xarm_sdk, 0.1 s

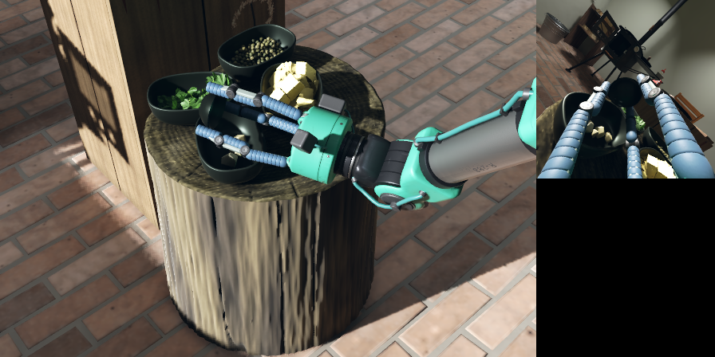R 788 704 102, 32 94 11, -3 -10 99, 60. Camera 24 551 718, 71 7 -70, 8 -100 -3
arm.set_servo_cartesian([788.2, 704.5, 101.5, 83.7, 0.0, 161.5])
arm.set_gripper_position(399)

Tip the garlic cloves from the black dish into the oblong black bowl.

arm.set_servo_cartesian([789.8, 708.7, 103.1, 88.6, 0.1, 161.5])
arm.set_gripper_position(335)
